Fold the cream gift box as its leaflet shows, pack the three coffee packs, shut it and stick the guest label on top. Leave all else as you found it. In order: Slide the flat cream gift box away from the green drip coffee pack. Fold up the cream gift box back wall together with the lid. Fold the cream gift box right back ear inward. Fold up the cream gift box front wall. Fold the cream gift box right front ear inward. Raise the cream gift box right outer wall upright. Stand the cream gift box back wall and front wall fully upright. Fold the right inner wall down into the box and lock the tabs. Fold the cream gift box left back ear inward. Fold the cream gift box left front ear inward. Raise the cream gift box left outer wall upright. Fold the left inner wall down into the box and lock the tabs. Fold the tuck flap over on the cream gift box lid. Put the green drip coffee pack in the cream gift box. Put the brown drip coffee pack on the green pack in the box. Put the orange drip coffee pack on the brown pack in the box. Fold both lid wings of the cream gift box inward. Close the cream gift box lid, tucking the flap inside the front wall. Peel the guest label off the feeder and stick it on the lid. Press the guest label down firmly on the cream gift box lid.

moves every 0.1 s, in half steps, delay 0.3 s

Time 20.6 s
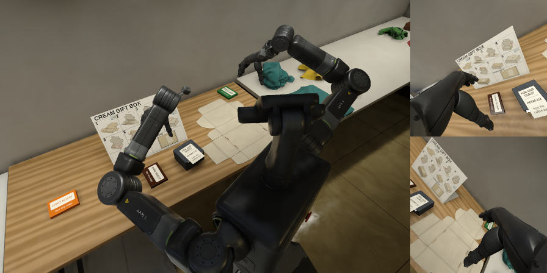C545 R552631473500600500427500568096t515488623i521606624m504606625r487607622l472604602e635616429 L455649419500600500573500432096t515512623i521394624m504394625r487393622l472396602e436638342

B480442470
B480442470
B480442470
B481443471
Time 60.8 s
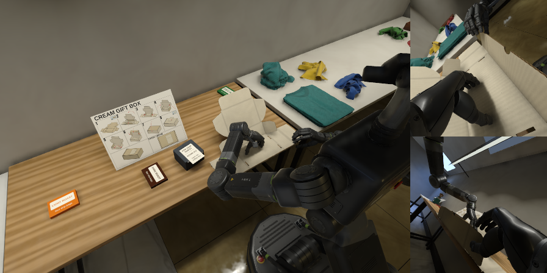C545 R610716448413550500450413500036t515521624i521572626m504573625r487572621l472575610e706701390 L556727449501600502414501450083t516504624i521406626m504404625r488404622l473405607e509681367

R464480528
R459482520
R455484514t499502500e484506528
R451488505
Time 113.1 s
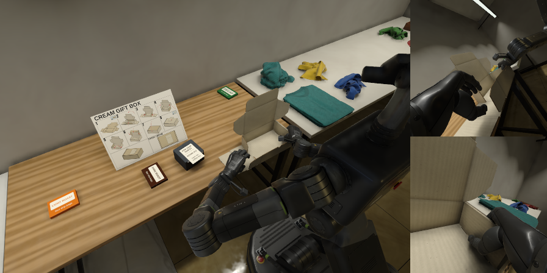C545 R602727474480580556535452581002t525531623i520552626m504543623r487548622l473549609e681708416 L542713415544562564465578448036t515479624i521428625m504427626r488427622l473425609e492662312

L528498544
L502500538
L483498539
L483498543
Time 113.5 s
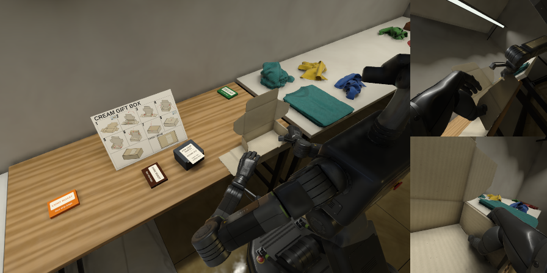C545 R602727474480580556535452581002t525531623i520552626m504543623r487548622l473549609e681708416 L552713418543551575474586456036t515479624i521428625m504427626r488427622l473425609e497671311

L490496550
L500496553499502502500
L511498554490510506500
L520498555481518512500
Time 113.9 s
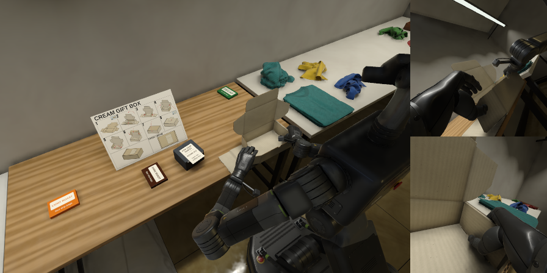C545 R602727474480580556535452581002t525531623i520552626m504543623r487548622l473549609e681709416 L550712425543551575474586456036t516479624i521428625m504427626r488427622l473425609e497674316

L530498552474526517500
L539500545472530521500t498499500
L546502537471530523500
L548502529473530524500
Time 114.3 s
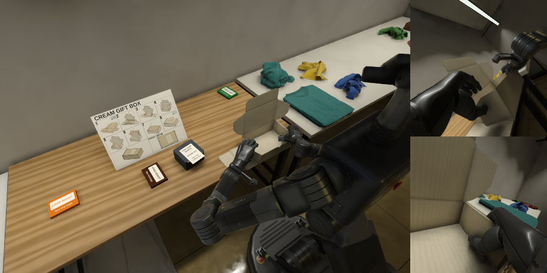C545 R602727474480580556535452580002t525531623i520552626m504543623r487548622l473549609e681709416 L554712436547562563463578450036t515479624i521428625m504427626r488427622l473425609e493671331

L549500519478528522500
L548502509482526520500
L544502500488520514500t501499500
L537502496493514508500
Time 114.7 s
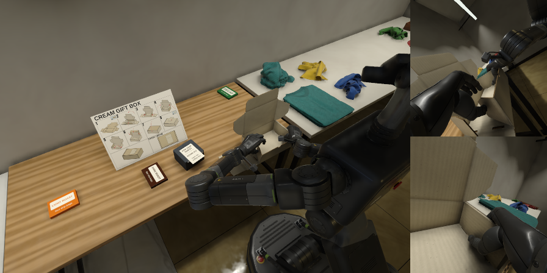C545 R602727474480580556535452581002t525531623i520552626m504543623r487548622l473549609e681709416 L563713441546579541441561448037t514479624i521428625m504427626r488427622l473425609e489656353

L531502490496510502500
L523502492499508502500t502498500
L498500503500500500500
L472498516502492497500t502498500
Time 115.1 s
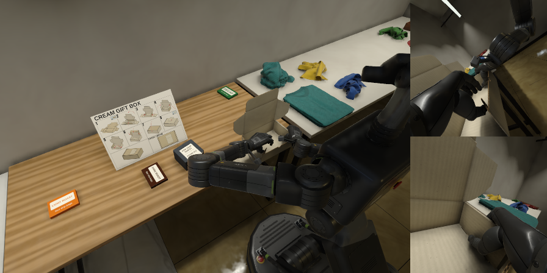C545 R602727474480580556535452581002t525531623i520552626m504543623r487548622l473549609e681709416 L571714439544584530431554452037t513479624i521428625m504427626r488427622l473425609e491649362

L447496516509480489500t502499500
L435496505515472481500
L433496488521466475500e496578385
L439498477526466474500t500501500e510578381
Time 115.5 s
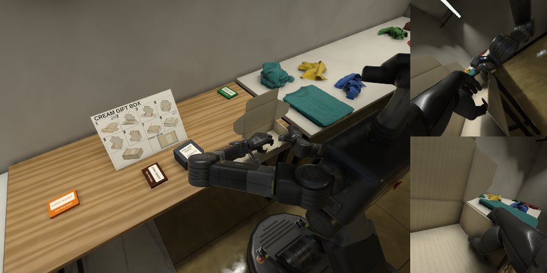C545 R602727474480580556535452581002t525531623i520552626m504543623r487548622l473549609e681709416 L567714441545582535435557450035t515478624i521428625m504427626r488427622l473425609e490651358

L458500481519474483500
L481500494508488493500t499501500
hold
hold
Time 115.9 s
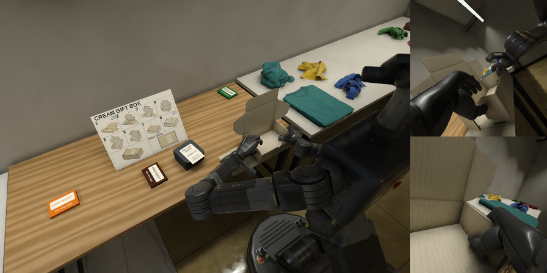C545 R602727474480580556535452581002t525531623i520552626m504543623r487548622l473549609e681708416 L555713437547568556456573448036t516478624i521428625m504427626r488427622l473425609e491665337

L502500505500500500500
L501500503
L495504476506492497500
L488508440514480492500
L481512411520472489500e529536376
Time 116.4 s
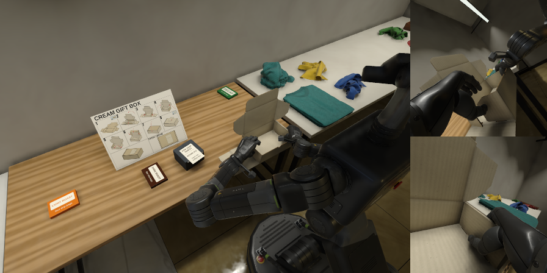C545 R602727474480580556535452581002t525531623i520552626m504543623r487548622l473549609e681708416 L554712438547567557457574448036t515479624i521428625m504427626r488427622l473425609e491666336

L478512400523466488500e533522376
L473518402525464489500
L470526407525462489500
L459542426524460490500
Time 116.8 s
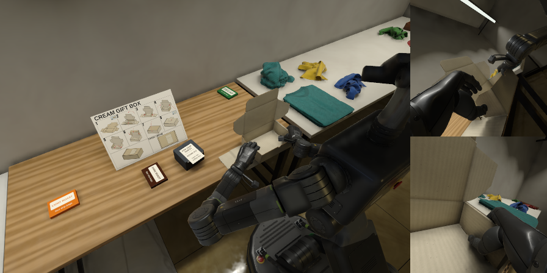C545 R602727474480580556535452580002t525531623i520552626m504543623r487548622l473549609e681709416 L551713425542558570469582451036t515479624i521428625m504427626r488427622l473425609e496672315

L448562445523458492500
L441564478522464494500
L442554509516472495500
L448534535510482499500
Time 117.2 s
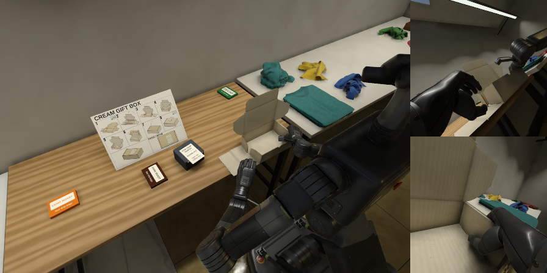C545 R602727474480580556535452581002t525531623i520552626m504543623r487548622l473549609e681709416 L543719407523542588488591460036t515479624i521428625m504427626r488427622l473425609e504676301

L460516551
L473492544
L486472524
L496452511496504500500
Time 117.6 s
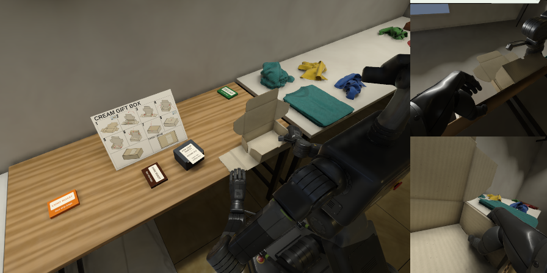C545 R602727474480580556535452581002t525531623i520552626m504543623r487548622l473549609e681709416 L531729409508532594496595468036t515479624i521428625m504427626r488427622l473425609e508684305

L500436512490512501500
L506424522483526502500
L512422532477538503500t500499500
L519426539474544506500
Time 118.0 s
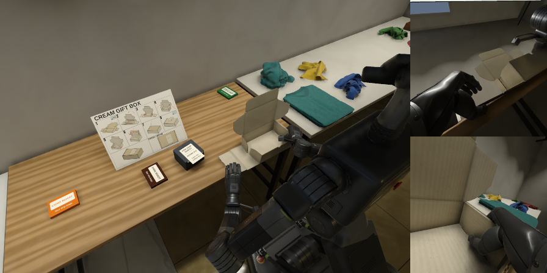C545 R602727474480580556535452581002t525531623i520552626m504543623r487548622l473549609e681709416 L529722414510534594495594467037t515479624i521428625m504427626r488427622l473425609e504679305

L526432543472544509500t500498500
L536438546473540512500t500497499
L541444549474534513500
L548450553474530513500t501496499
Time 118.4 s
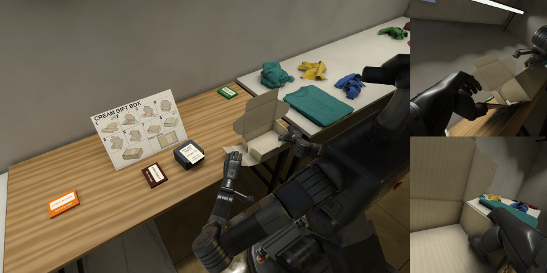C545 R602727474480580556535452580002t525531623i520552626m504543623r487548622l473549609e681709416 L533708419532549581482587455038t515481625i521428625m504427626r488427622l473425609e494665308

L554456556473526515500
L556466555474522517500
L558472556477522519500t500498500
L561482558478524518500
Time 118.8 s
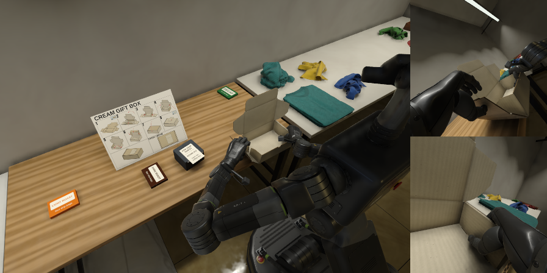C545 R602727474480580556535452580002t525531623i520552626m504543623r487548622l473549609e681709416 L542698428543566561462575446036t515479624i521428625m504427626r488427622l473425609e488655322

L563490559477524519500
L526498526485520514500t500499501
L463500479498514503500t499499501
L421510448507508492500
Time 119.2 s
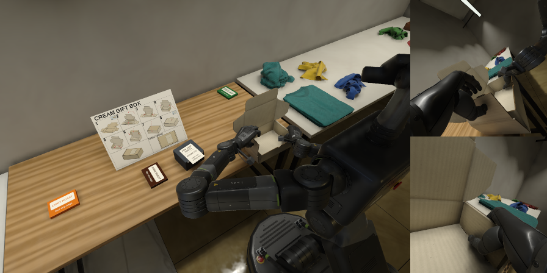C545 R602727474480580556535452580002t525531623i520552626m504543623r487548622l473549609e681709416 L553694437543578545446562443035t515478624i521428625m504427626r488427622l473425609e485644339

L411518445508502491500
L421530453505500491500
L429538462505500491500t500500499
L440536468504502493500t501501499
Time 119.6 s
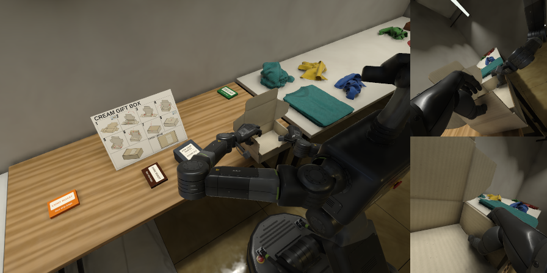C545 R602727474480580556535452580002t525531623i520552626m504543623r487548622l473549609e681709416 L549694435543582537437557447035t514478625i521428625m504427626r488427622l473425609e484638342

L447522472
L464510482500500500500
hold
hold
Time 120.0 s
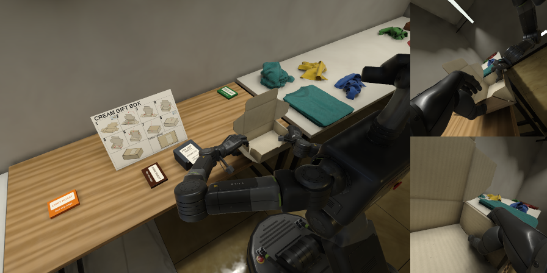C545 R602727474480580556535452581002t525531623i520552626m504543623r487548622l473549609e681709416 L533701425549577540441563450035t515478624i521428625m504427626r488427622l473425609e485643329

hold
L500500504
L495500502t500504500i500496500m500497499r500496500l500496500
L475500491t500509500i500491500m500491499r500491500l500491500
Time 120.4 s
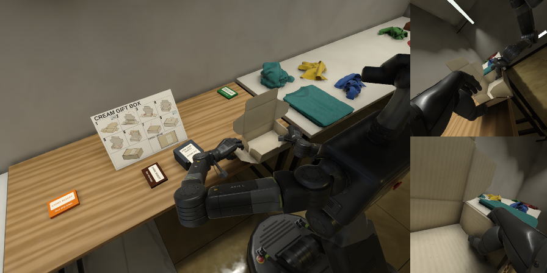C545 R602727474480580556535452581002t525531623i520552626m504543623r487548622l473549609e681709416 L530702423548578541441563450036t515479624i521428625m504427626r488427622l473425609e485643328

L454500481t500512500i500488500m500488500r500488500l500490500e500486484
L436500471e501488478
L435506472l500497500
L455532482501500498500l500497500
L482556495502500497500
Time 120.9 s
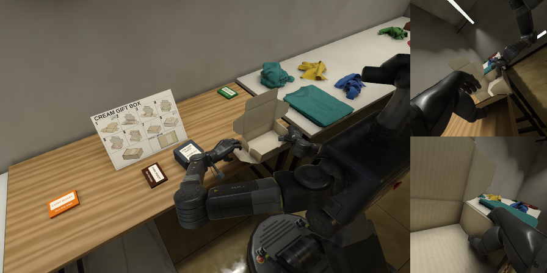C545 R602727474480580556535452581002t525531623i520552626m504543623r487548622l473549609e681709416 L525702420548578541441563450052t515486624i521419625m504419625r488419622l473417610e485642326

L505564507502502497500
L515554513502502497500
L527526522507504492500
L537502528509506489500
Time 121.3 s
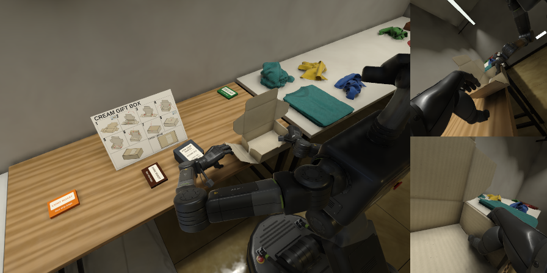C545 R602727474480580556535452581002t525531623i520552626m504543623r487548622l473549609e681708416 L516709416550576542442565451061t515491624i521415625m504415625r488415622l472412609e485646327

L547486534511508485500
L553488537511510485500
L560490541507512488500
L557484541506510490500e505512544
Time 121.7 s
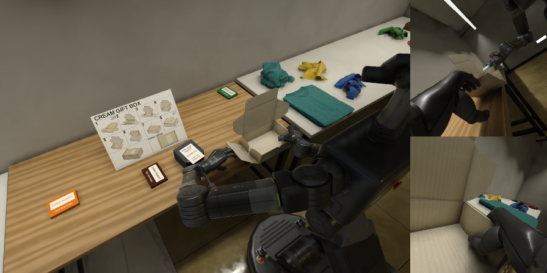C545 R602727474480580556535452580002t525531623i520552626m504543623r487548622l473549609e681708416 L522713420556570544445571457062t515491624i521415625m504414625r488415622l472412609e486651332

L555482540506508490500
L556486539507508492500
L556490539503508495500m501500500
L559496538502506497500
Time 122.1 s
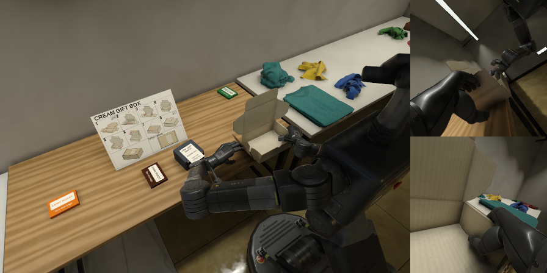C545 R602727474480580556535452581002t525531623i520552626m504543623r487548622l473549609e681708416 L532710426564563543448578464061t515491624i521415625m504415625r488415622l472412609e487654339

L558498540501504498500
L557502537498504503500
L552502534490502517500m499500500
L547502531483502530500i500497500m499499500
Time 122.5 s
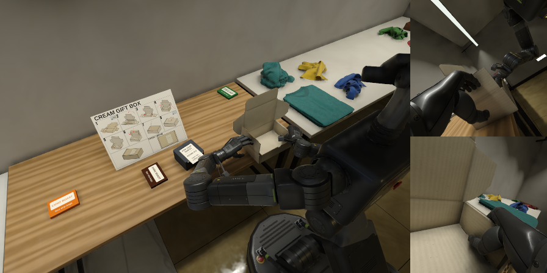C545 R602727474480580556535452581002t525531623i520552626m504543623r487548622l473549609e681708416 L545708434570558542450581470061t515491624i521415625m505415625r488415622l472412609e490658349

L535504524477502537500i500499500
L523506516474500543500m500497500e495418545
L516508512474500545500m500497501
L515508511474500545500
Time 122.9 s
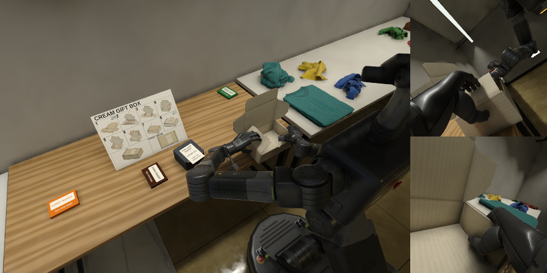C545 R602727474480580556535452581002t525531623i520552626m504543623r487548622l473549609e681708416 L555709440562570535439571465061t515491624i521414625m504416625r488415622l472412609e490652356

L514512512473500544500
L512512511473500544500
L510514510476500542500
L509514508477500540500
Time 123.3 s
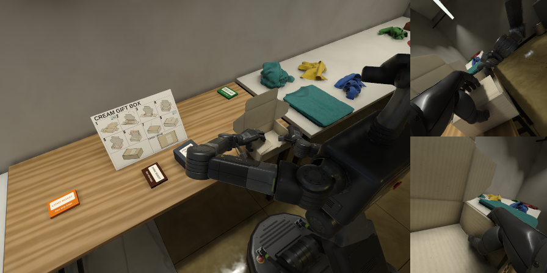C545 R602727474480580556535452580002t525531623i520552626m504543623r487548622l473549609e681709416 L557711441537591521422542455062t515491624i521414625m504413625r488415622l472412609e492632369

L508514507480500535500m500501500
L506512506483500530500
L502508504490500517500
L500504504
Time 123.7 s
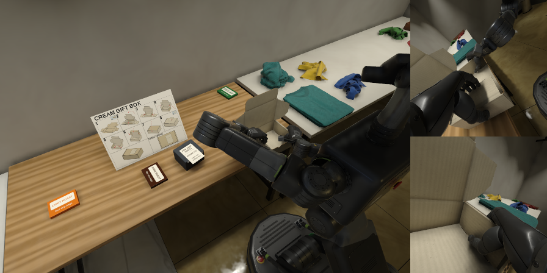C545 R602727474480580556535452581002t525531623i520552626m504543623r487548622l473549609e681709416 L558714442509599505414510450062t515491624i521414625m504413625r488415622l472412609e506613385

hold
hold
L501504503t500499500i500501500m500501500l500499500
L498514503t500494500i500505500m500505500r500505500l500503500
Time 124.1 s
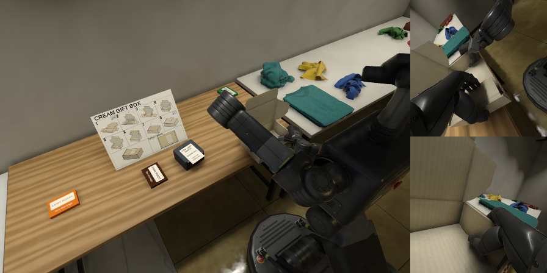C545 R602727474480580556535452581002t525531623i520552626m504543623r487548622l473549609e681709416 L559715442498600499414498450062t515491624i521414625m504414625r488415622l472412609e511609390

L494526503i500505500m500505500l500503500
L492530502t500499500i500505500m500505500r500505500l500502500
L492528502i500505500m500499500r500505500l499498499
L492524502497500501500t500493500m500501500l499501498
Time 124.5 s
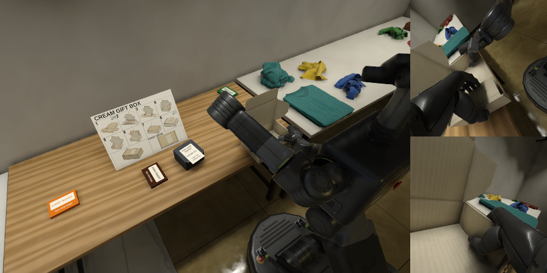C545 R602727474480580556535452581002t525531623i520552626m504543623r487548622l473549609e681709416 L558716442499600499413499450059t515490624i521416625m504415625r488416622l473412610e511610390

L491520504498500503500i500502500l499504498
L491518504498500503500t500492500i500502500m500503500r500502500l500505498
L492518502t500494500i500504500m500504500r500503500l500504499
L492514502499500502500i500505500m500504500r500504500l500503500
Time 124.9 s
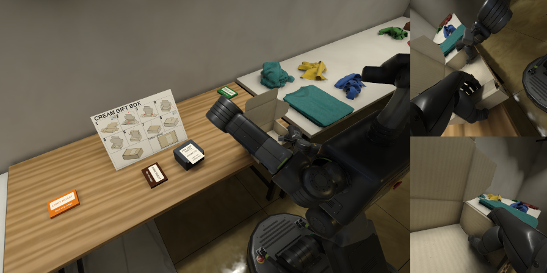C545 R602727474480580556535452581002t525531623i520552626m504543623r487548622l473549609e681709416 L557722442499600499413498450050t515485624i521422625m504418625r488423622l473419611e511615391

L492512502498500503500t500496500i500505500m500504500r500504499l500504500e499508502
Re501504498 L491510504497500505500t500495499i500505500m500504500r500504500l500504500e501508503
L492510502t500495499i500505500r500504500l500504500
L490506501t500496499i500505499m500503499r500504500l500503500
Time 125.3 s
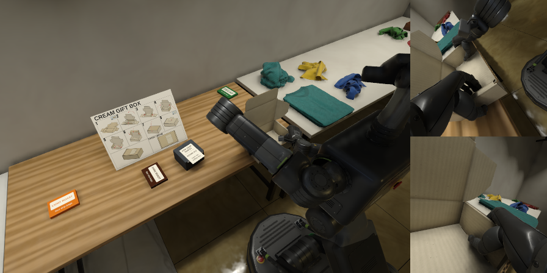C545 R602727474480580556535452581002t525531623i520552626m504543623r487548622l473549609e681709416 L555725442497600498413496450040t515479624i521425625m504423625r488426622l473424609e511617392

L490504497501500498500t500496499i499505499m500503499r500502499l500503500
L490502497504500493500t500496499m500503500r500502500
L489500496506500490500i500505499r500502500
L489500496506498485500t500496500i500506499m500503500r500502500l500501500
